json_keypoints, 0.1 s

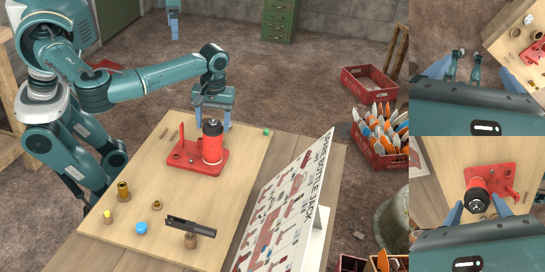R 478 -430 152, 1 0 -100, -92 39 0, 66. L 413 -54 287, 0 0 -100, 0 -100 0, 110. Base. Camera 296 -1338 828, 14 78 -61, 99 -17 0
{"right": {"points": [477.7, -429.9, 271.9, 518.1, -446.7, 152.1, 438.7, -413.0, 151.7]}, "left": {"points": [413.0, -54.1, 406.7, 413.0, -119.1, 286.7, 413.0, 10.9, 286.7]}, "base": [0.0, 0.0, 0.000]}

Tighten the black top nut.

{"right": {"points": [479.1, -430.8, 271.9, 521.8, -431.9, 151.8, 435.6, -429.7, 152.1]}, "base": [0.0, 0.1, 0.000]}
